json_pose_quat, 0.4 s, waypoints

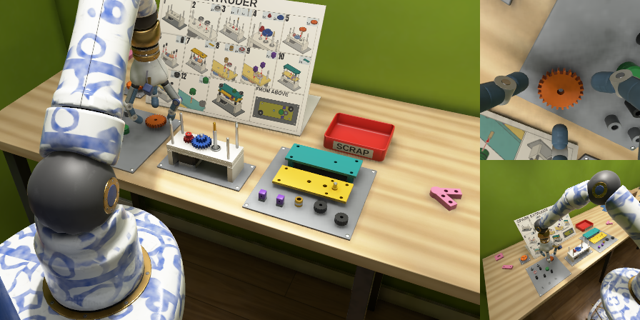R 569 154 37, 0 0 -100, 9 100 0, 67, tips 0 -42 144, 36 21 144, -36 21 144. Base. Camera -343 -363 694, 75 25 -62, 31 -95 -1
{"arm": {"position": [0.569, 0.154, 0.037], "rotation": [0.002, 0.043, 0.999, -0.002], "gripper": 0.067, "thumb": [0.000, -0.042, 0.144], "index": [0.036, 0.021, 0.144], "middle": [-0.036, 0.021, 0.144]}, "base": [0.000, 0.000, 0.000]}

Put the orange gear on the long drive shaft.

{"arm": {"position": [0.569, 0.154, 0.030], "rotation": [0.005, 0.042, 0.999, 0.000], "index": [0.036, 0.020, 0.143], "middle": [-0.036, 0.020, 0.144]}}
